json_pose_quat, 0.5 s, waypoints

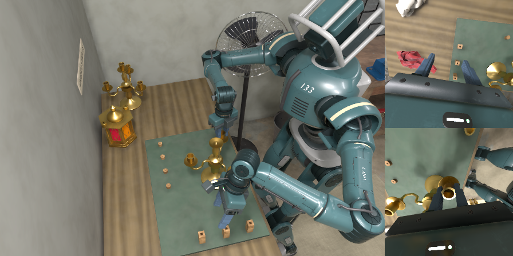R 370 -50 179, 1 1 -100, -93 -36 -2, 27. L 498 335 273, 31 8 -95, -11 -99 -11, 66. Base. Camera 652 745 1081, -14 -69 -72, -97 23 -3
{"right": {"position": [0.370, -0.050, 0.179], "rotation": [0.009, -0.825, 0.565, -0.001], "gripper": 0.027}, "left": {"position": [0.498, 0.335, 0.273], "rotation": [0.048, -0.985, 0.062, -0.156], "gripper": 0.066}, "base": [0.000, 0.000, 0.000]}

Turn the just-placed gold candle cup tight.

{"right": {"position": [0.370, -0.050, 0.178], "gripper": 0.040}}
